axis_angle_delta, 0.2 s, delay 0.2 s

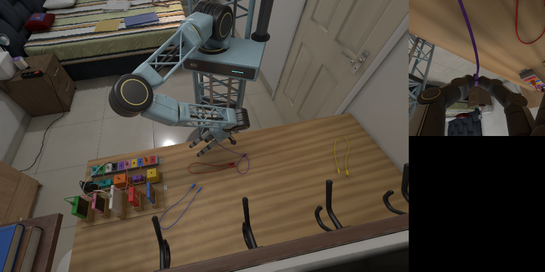R 306 45 126, -9 -57 -82, 93 -33 13, 1, tips 0 -15 175, 30 125 156, 0 10 178, -30 126 155. Camera 904 253 1016, -54 -21 -81, -31 95 -4

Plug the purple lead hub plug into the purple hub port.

position: 0.6 -8.0 1.7; rotation: 0.16 -0.06 -0.98 12.6; gripper: 0.0; thumb: 0.0 3.1 -1.8; index: 0.0 0.0 0.0; middle: 0.0 -4.5 -3.1; ring: 0.0 0.0 0.0
